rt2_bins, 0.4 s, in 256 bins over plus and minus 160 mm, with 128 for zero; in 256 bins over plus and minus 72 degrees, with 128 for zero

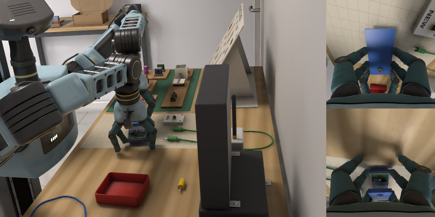R 350 -26 22, -4 16 -99, -97 -23 0, 75, tips 19 -46 131, 19 46 131, -19 29 132, -19 -34 134. L 331 63 51, 4 -17 -98, 97 23 0, 45, tips 19 30 130, 19 -32 131, -19 -32 131, -19 30 131. Base. Camera 679 -940 517, -24 89 -39, 97 22 -9

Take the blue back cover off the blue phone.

0 128 129 127 114 124 128 82 128 128 128 128 128 128 128 128 128 128 128 128 132 187 132 134 130 128 185 128 128 128 128 128 128 128 128 128 128 128 128 128 128 128
